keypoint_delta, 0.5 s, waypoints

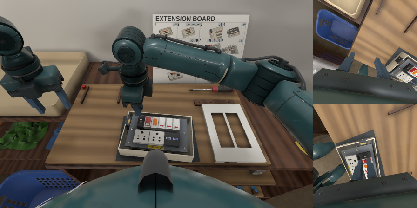R -54 367 299, 0 100 1, 11 -1 99, 12. L -299 341 289, 0 100 -1, 97 0 25, 60. Base. Head 0 49. Camera 506, 0 75 66, 100 0 0

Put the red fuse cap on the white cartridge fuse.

R500500500 L500500500 B500500471 E500500
